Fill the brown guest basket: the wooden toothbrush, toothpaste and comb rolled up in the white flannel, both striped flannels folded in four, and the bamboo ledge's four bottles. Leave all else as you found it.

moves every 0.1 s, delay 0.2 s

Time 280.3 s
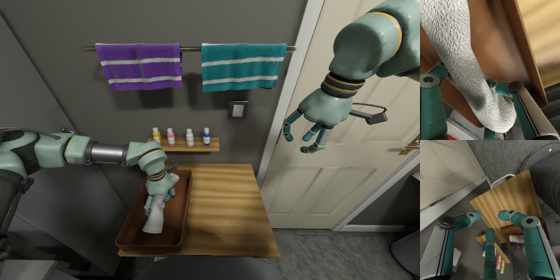C536 R564559328500598521413510452036t500474647i522513646m478513647e621527285 L455632328500600500600500499080t500496640i560464646m440464646e393550303 E500535

hold
hold
hold
hold
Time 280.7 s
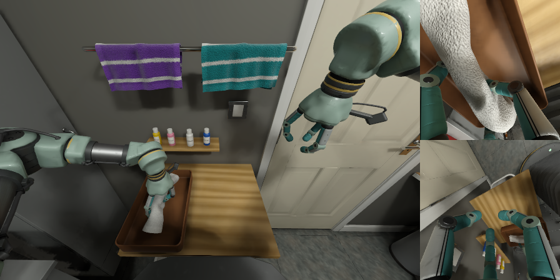C536 R564559328500598521413510452036t500474647i522513646m478513647e621527285 L455632328500600500600500499080t500496640i560464646m440464646e393550303 E500535

hold
hold
hold
hold
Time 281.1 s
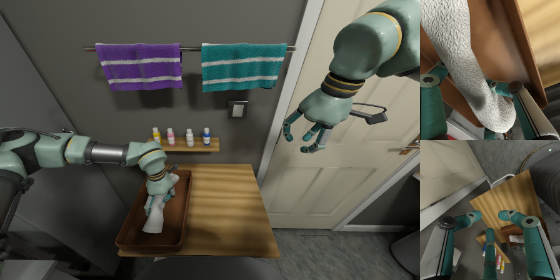C536 R564559328500598521413510452036t500474647i522513646m478513647e621527285 L455632328500600500600500499080t500496640i560464646m440464646e393550303 E500535

hold
hold
hold
hold
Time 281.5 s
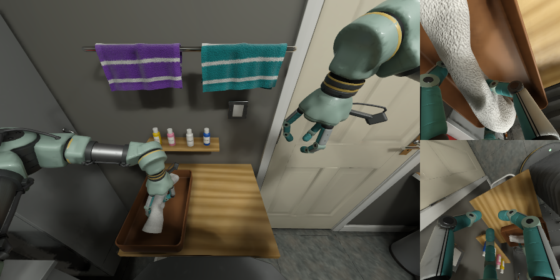C536 R564559328500598521413510452036t500474647i522513646m478513647e621527285 L455632328500600500600500499080t500496640i560464646m440464646e393550303 E500535

L500503499
L499508499
L498515499
L497519499
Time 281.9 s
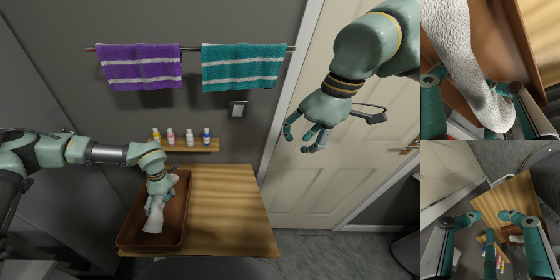C536 R564559328500598521413510452036t500474647i522513646m478513647e621527285 L455633328500600500600500499080t500496640i560464646m440464646e393550303 E500535

L494519499
L491515499
L485511499
L480507499
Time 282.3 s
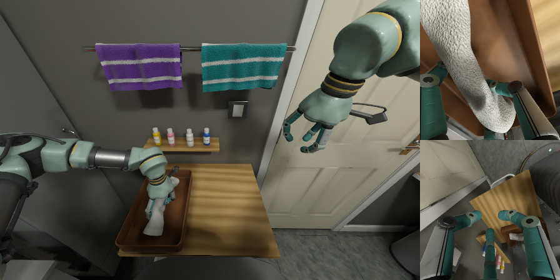C536 R564559328500598521413510452036t500474647i522513646m478513647e621527285 L454639328500600500600500499080t500496640i560464646m440464646e393554304 E500535

L476505500
L474503500
L474502500
L475502499
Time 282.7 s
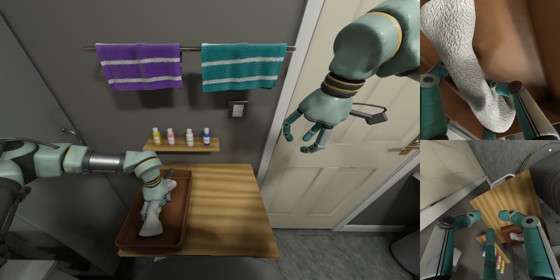C536 R564559328500598521413510452036t500474647i522513646m478513647e621527285 L449641328500600500600500499080t500496640i560464646m440464646e390555301 E500535

L477502499
L480504499
L484505499
L488505499
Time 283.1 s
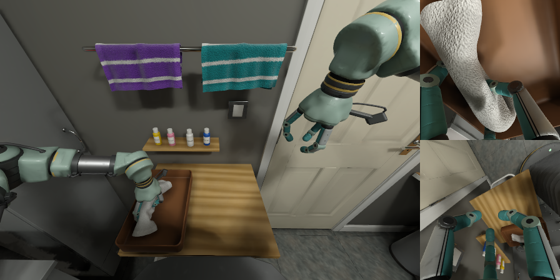C536 R564559328500598521413510452036t500474647i522513646m478513647e621527285 L441642329500600500600500499080t500496640i560464646m440464646e385556297 E500535

L493504499
hold
L498501499500500500500
R499499499
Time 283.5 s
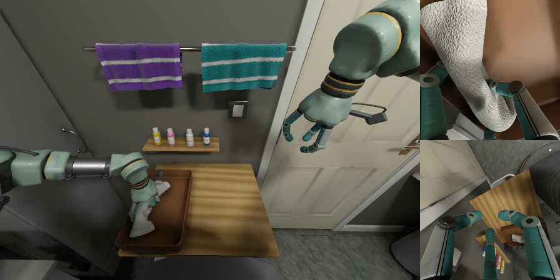C536 R564559328500598521413510452036t500474647i522513646m478513647e621527285 L437644329500600500600500499080t500497640i560464646m439463646e382556295 E500535

hold
hold
Lt500506501
Lt500505500
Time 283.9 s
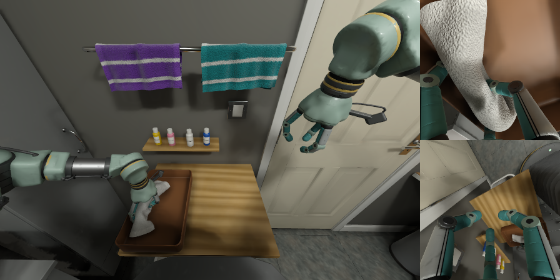C536 R564559329500598521413510452036t500474647i522513646m478513647e621527285 L437644329500600501600500499080t500497640i560464646m439463646e382557295 E500535

hold
Lt500505499
Lt500506500
Lt500508502
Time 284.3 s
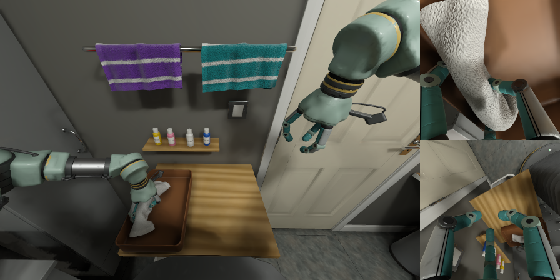C536 R564559329500598521413510452036t500474647i522513646m478513647e621527285 L437644329500600500600500499077t500502640i559466646m440465647e382557295 E500535

Lt500511505
Lt500512505
Lt500511504
Lt500510502
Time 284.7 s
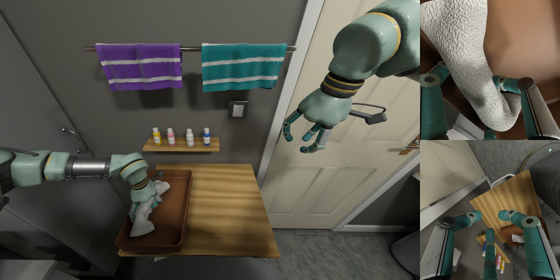C536 R564559329500598521413510452036t500474647i522513646m478513647e621527285 L437644329500600500600500499084t500513643i559466647m441466647e382557295 E500535

Lt500509502
Lt500509501
Lt500509501
Lt500509501
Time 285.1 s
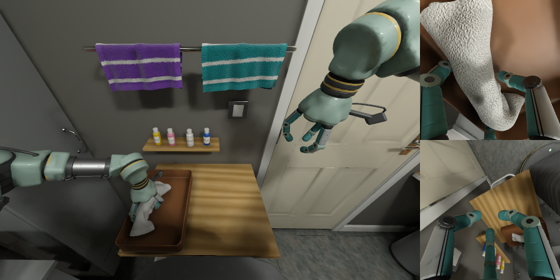C536 R564559329500598521413510452036t500474647i522513646m478513647e621527285 L437644329500600500600500499092t500526647i559466647m441466647e382557295 E500535

Lt500509500
Lt500509500
Lt500509500
L501499499t500509500
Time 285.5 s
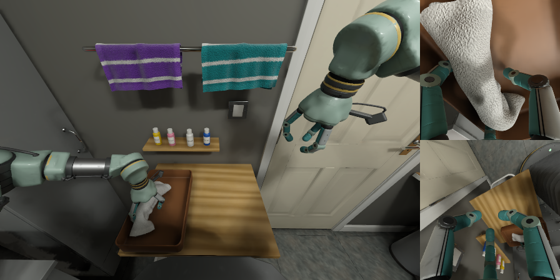C536 R564559329500598521413510452036t500474647i522513646m478513647e621527285 L437644329500600500600500499099t500537647i559466647m441466647e382557295 E500535

Lt500507499
hold
hold
Lt500501500
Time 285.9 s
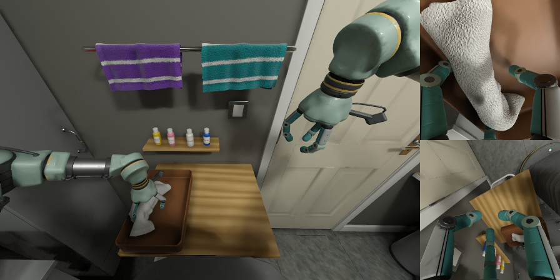C536 R564559329500598521413510452036t500474647i522513646m478513647e621527285 L437644329500600500600500499106t500547647i559466647m441466647e382557295 E500535

hold
Lt500499500
L500495499t500522500i503498500m498499500
L500487499m497498500
L500476499
L500464499
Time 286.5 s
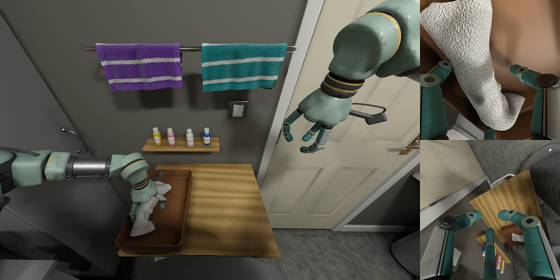C536 R564559329500598521413510452036t500474647i522513646m478513647e621527285 L437644329500600500600500499110t500553647i559466647m441466647e382557295 E500535

L501456499500499500500t500502500
L502451500500497500500
L504451501500495500500
L507454502500494500500
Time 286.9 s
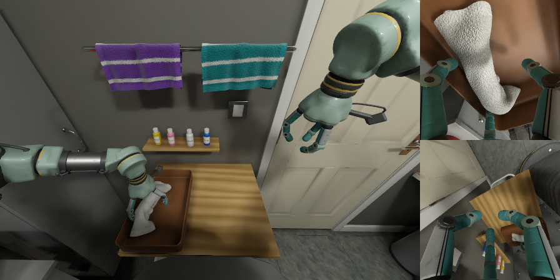C536 R564559328500598521413510452036t500474647i522513646m478513647e621527285 L437636329500600500600500499126t500571647i561465647m438464647e381552293 E500535

L508460503500494500500
L508468504500495500500
L506477503
L503486501
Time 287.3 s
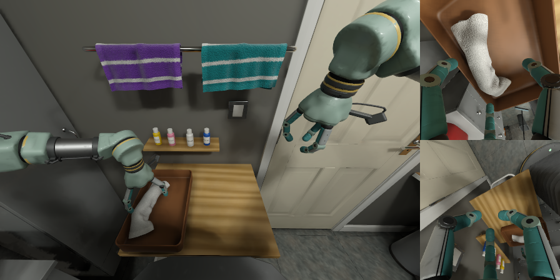C536 R564559329500598521413510452036t500474647i522513646m478513647e621527285 L439622330500600501600500504126t500571647i561465647m438464647e381545292 E500535

hold
hold
L500498499
hold
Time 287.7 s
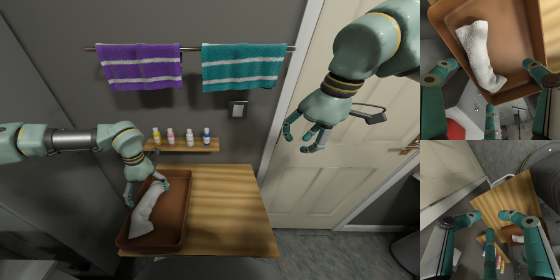C536 R564559329500598521413510452036t500474647i522513646m478513647e621527285 L440616331500600500600500507126t500571647i561465647m438464647e382542293 E500535

hold
R500497499 L500497499
R500492499e499490500 L500492499e502492502
R500483498e499482500 L500483499e502483502
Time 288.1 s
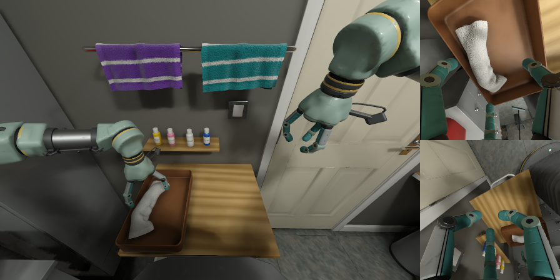C536 R564559329500598521413510452036t500474647i522513646m478513647e621527285 L440616331500600500600500507126t500571647i561465647m438464647e383542293 E500535

R500473498e499472500 L500473499e502474502
R500465498e498467501 L500465499e502468501
R500462498e498465501 L500463498e502466501
R500463499e498466501 L500463499e502466501
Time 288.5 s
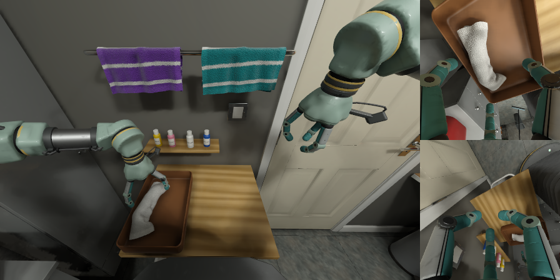C535 R564556331500598521412510453036t500474647i522513646m478513647e621524286 L441614334500600500600500506126t500571647i561465647m438464647e383539296 E500535

R500467499e498469502 L500467499e502469502
R500469499e498470502 L500469499e502471502
R500470499e499472502 L500471499e502472502
R500471498e499472502 L500471498e501473502
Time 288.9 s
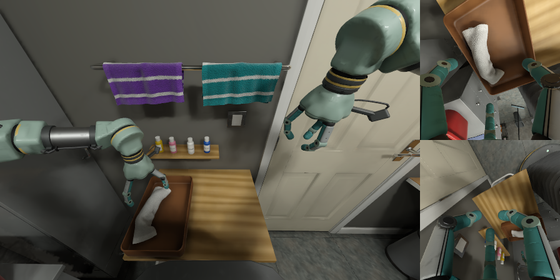C535 R563555331500598521413510452036t500474647i522513646m478513647e620524286 L440613333500600501600500507126t500571647i561465647m438464647e382538295 E500535

R500472498e499473502 L500472498e501473502
R500476498e500475503 L500476498e501475503
R500483499e500482503 L499483499e502482503
hold
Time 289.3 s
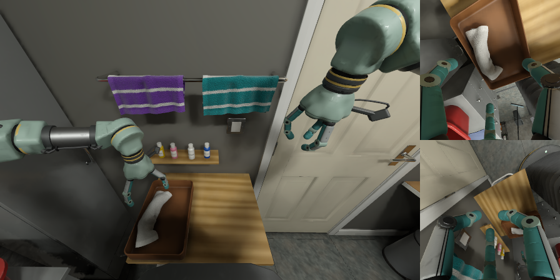C535 R561553333500598521412510453036t500474647i522513646m478513647e617521288 L437610336500600500600500506126t500571647i561465647m438464647e379536298 E500535

hold
L500499499
hold
hold
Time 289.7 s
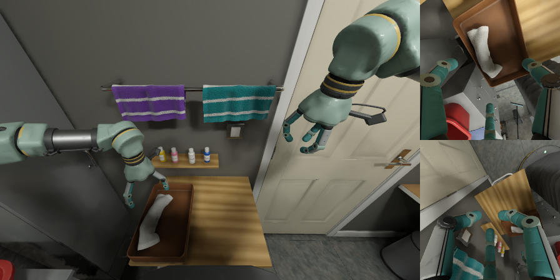C535 R563557329500598521413510452036t500474647i522513646m478513647e620525285 L439615332500600500600500507126t500571647i561465647m438464647e382539294 E500535

hold
R498492498501498499500t500495500i505503500m495502500 L505489498501497500500t500494500i496502500m504502500
R497486498501495498500t500487500i512507500m488507500 L510480498502493499500t500487500i490506500m510506500
R496476500501492498500t500487500 L518465498504488499500i490506500
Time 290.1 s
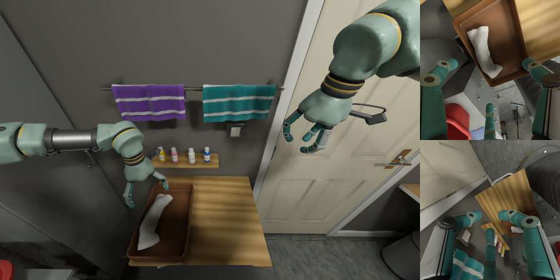C535 R563557329500598521413510452036t500474647i522513646m478513647e620525285 L439615331500600500600500507126t500571647i561465647m438464647e382539293 E500535

R495468501501489497500 L524454498505483498500i490506500m510506500
R494464502501487497500 L529447498506480498500t500497500i490506500m510506500
R493462504501486496500 L531444498507479498500t500497500i490506500m510506500
R493464505501486496500 L532443498507479498500t500495500i490506500m510506500
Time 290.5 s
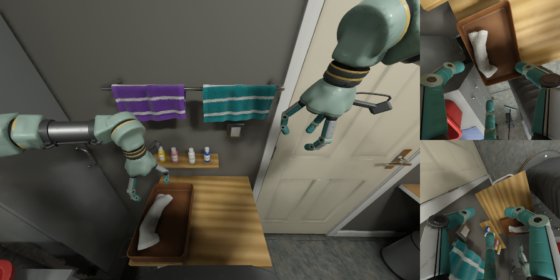C535 R562552330500598522416512447061t500461647i533519647m467519647e619521284 L443607331501600504599499517103t500559647i551471647m448470647e383536294 E500535

R493465507501486496500 L531444499507479498500t500492500i490506500m510506500
R493467508501486497500 L531445499507479497500t500491500i496502500m504503500
R492469508501486497500 L531446499507479497500t500492500i495502500m504503500
R492471509501486497500 L531446499507479497500t500493500i499500500m501500500
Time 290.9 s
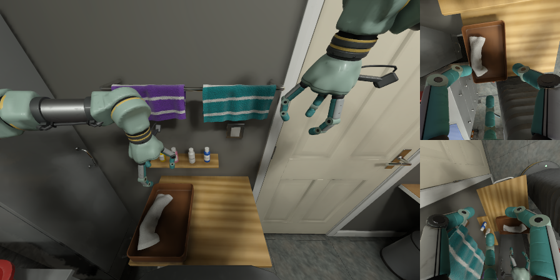C535 R560540332501597522427516433063t500460647i534520646m466520647e614513284 L454588332501599512591494541077t500552647i538478647m461478647e388527295 E500535

R491473509501486496500 L531446499507479497500t500497500i493504499m507504499
R491476510502486496500 L531447500508479496500t500497500i498501500m503501500
R491479511502486496500 L531446500509480494500t500497499i497502499m503502499
R491482512501486497500 L531446500510480493500t500491499i492505498m509505498
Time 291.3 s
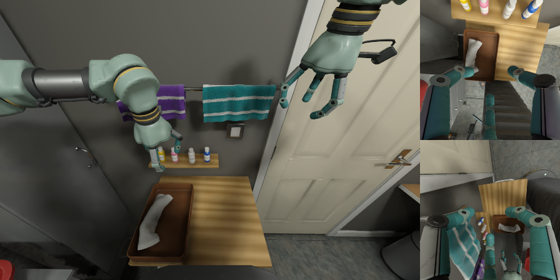C535 R558532335501597523438518424063t500460647i534520646m466520647e609506284 L464572332501598520580488559066t500544647i534480646m465480647e396518296 E500535

R491485512500486497500 L531445501510481492500t500499500i499501500m501501500
R490486513500486497500 L531444502510481492500t500499501i503498501m497498501
R490487514500486497500 L531444503511481492500
R489488517500486497500 L530446504511481492500
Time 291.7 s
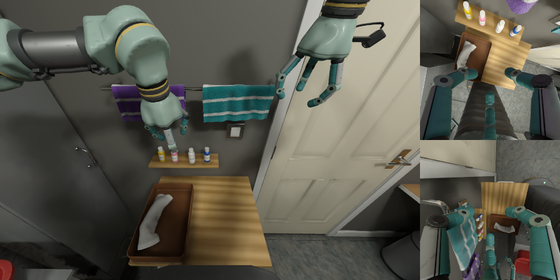C535 R555527339500597524449521416063t500460647i534520646m466520647e603502285 L472558333502596528566478571054t500539646i529483645m471483645e404508296 E500535

R489489518499486496500 L530448505511481492500
R489490520499487496500 L530453506511480492500
R489490522499487496500 L530456508511480492500
R488491524500486497500 L529462509511481491500
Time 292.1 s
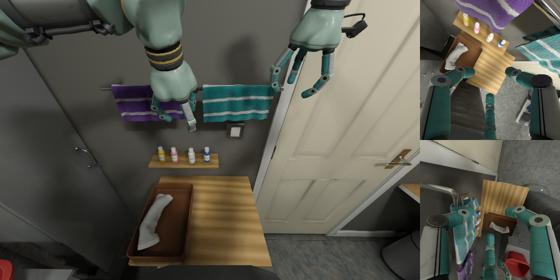C535 R552523345500597523465522409063t500460647i534520646m466520647e597499286 L482540335503591541546463580063t500540647i534480647m465480647e413499294 E500535

R488491525500486497500 L528467512511481491500
R487493526500486497500 L527474520511483491500
R487493527500486497500 L526478529511484491500
R487495526500487497500 L524483539511486491500
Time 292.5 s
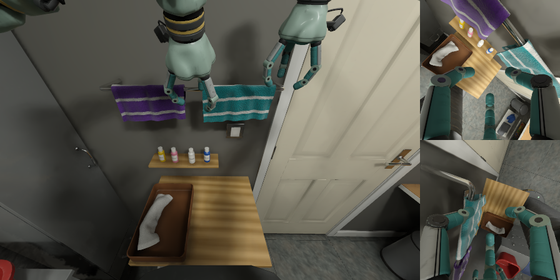C535 R549521352500598522479522405063t500460647i534520646m466520647e588496290 L492528339501586551525450583064t500540647i534480647m465480647e423493292 E500535

R488496525500488497500 L521487544510488491500
R490497520500490497500 L517491542509490492500
R492498516500492498500 L513494535507492494500
L508496522505495496500
